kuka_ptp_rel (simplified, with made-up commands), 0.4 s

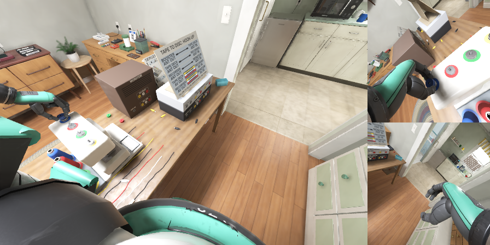R joints 93 113 -47 128 103 -81 20, 314 -399 544, 14 0 -99, 99 0 14, 44, tips 16 17 125, 24 76 125, 6 76 125, -10 40 66, -21 39 59. L joints 88 118 -97 83 127 -61 -68, 248 655 264, -1 1 -100, -94 35 2, 20, tips 17 -28 124, 24 -61 125, 6 -65 125, -10 -43 56, -22 -42 51. Torso joints 332. Base. Head 20 48. Camera 93 26 644, 59 23 -77, 34 -94 -2

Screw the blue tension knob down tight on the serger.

R: PTP_REL {A1 0.04, A2 0.04, A3 0.01, A4 -0.06, A5 0.06, A6 -0.02, A7 -0.08}
R: GRIP(44.0)
L: PTP_REL {A1 1.90, A2 -7.44, A3 -1.15, A4 -11.25, A5 3.02, A6 -14.51, A7 -19.30}
L: GRIP(4.8)
L: SET_thumb({thumb_x 1.8, thumb_y 9.6, thumb_z 3.1})
L: SET_index({index_x 1.0, index_y -4.4, index_z 1.8})
L: SET_middle({middle_x 0.2, middle_y -4.9, middle_z 2.1})
